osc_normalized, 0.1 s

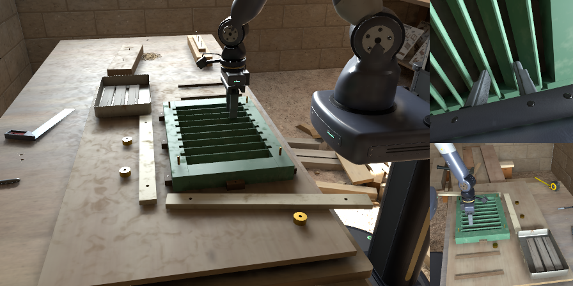R 372 -140 80, 0 0 -100, 2 -100 0, 40. Base. Camera 564 835 520, -13 -87 -48, -99 15 0

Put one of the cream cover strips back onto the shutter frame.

[0.000, 0.000, 0.072, -0.001, 0.001, 0.070, 0.28, 0.000, 0.000, 0.000]
